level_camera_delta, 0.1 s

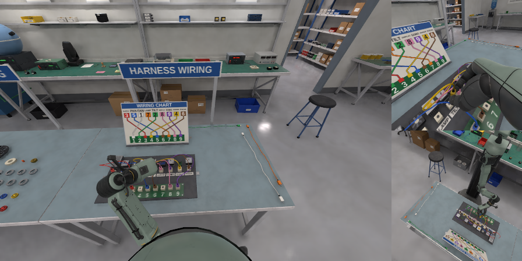R -266 635 428, -32 78 54, 88 3 47, 4, tips 19 39 149, 21 70 150, 8 54 76, -13 52 68. Base. Head -6 42. Camera 1580, 0 67 74, 100 0 0

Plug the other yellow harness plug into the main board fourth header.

R501500500500501500496t501507498i501493498m501500500r500499501 B464502446 E500500
